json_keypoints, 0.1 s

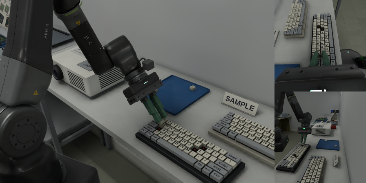R 371 -217 71, -16 -60 -78, -96 26 0, 14. Camera -225 -534 573, 72 46 -52, 49 -87 -10
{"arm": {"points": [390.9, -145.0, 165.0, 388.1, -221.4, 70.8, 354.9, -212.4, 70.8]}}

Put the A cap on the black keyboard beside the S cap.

{"arm": {"points": [388.4, -139.9, 154.1, 372.6, -219.1, 64.8, 353.7, -212.6, 64.7]}}
